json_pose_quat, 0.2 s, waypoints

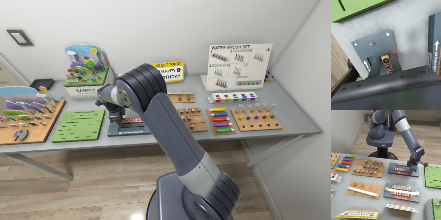R 463 372 38, 0 0 -100, 100 -1 0, 29. Base. Camera 16 149 685, 62 -5 -78, -7 -100 0
{"arm": {"position": [0.463, 0.372, 0.038], "rotation": [0.000, -0.709, -0.705, 0.001], "gripper": 0.029}, "base": [0.000, 0.000, 0.000]}

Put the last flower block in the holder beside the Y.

{"arm": {"position": [0.463, 0.372, 0.039], "gripper": 0.034}}
